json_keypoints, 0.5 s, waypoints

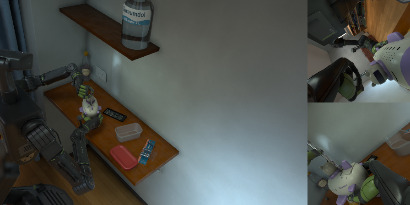R 463 20 81, 44 88 -20, 89 -45 -1, 73, tips 16 3 125, 22 92 126, 5 90 125, -12 85 121, -28 104 102. L 471 20 223, 45 -87 -19, 89 44 7, 0, tips 18 -37 107, 19 -54 107, 6 -45 62, -10 -44 56, -22 -42 50. Base. Camera -292 -1062 1271, 61 49 -62, 71 -70 14
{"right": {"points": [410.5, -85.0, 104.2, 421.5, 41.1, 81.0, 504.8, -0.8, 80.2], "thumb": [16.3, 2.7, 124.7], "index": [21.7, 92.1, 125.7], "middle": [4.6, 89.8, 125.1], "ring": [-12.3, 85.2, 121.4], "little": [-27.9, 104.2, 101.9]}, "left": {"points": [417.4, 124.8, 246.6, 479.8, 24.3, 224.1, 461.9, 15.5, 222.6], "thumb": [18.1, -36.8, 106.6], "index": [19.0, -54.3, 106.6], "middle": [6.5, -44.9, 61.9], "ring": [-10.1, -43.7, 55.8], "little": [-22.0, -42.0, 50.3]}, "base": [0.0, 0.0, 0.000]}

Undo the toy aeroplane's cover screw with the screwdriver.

{"right": {"points": [410.4, -85.0, 104.5, 428.0, 37.8, 81.4, 498.0, 2.6, 80.7], "thumb": [20.4, 56.9, 110.8], "index": [20.2, 54.7, 121.6], "middle": [5.3, 70.1, 121.4], "ring": [-12.3, 85.0, 121.4], "little": [-28.1, 104.8, 101.3]}, "left": {"points": [417.7, 124.4, 238.5, 480.5, 24.1, 216.0, 462.2, 15.1, 214.5], "thumb": [20.5, -52.7, 98.6], "index": [23.9, -36.4, 91.7], "middle": [6.5, -44.9, 62.0], "ring": [-10.5, -44.0, 55.3], "little": [-22.2, -41.7, 49.7]}}
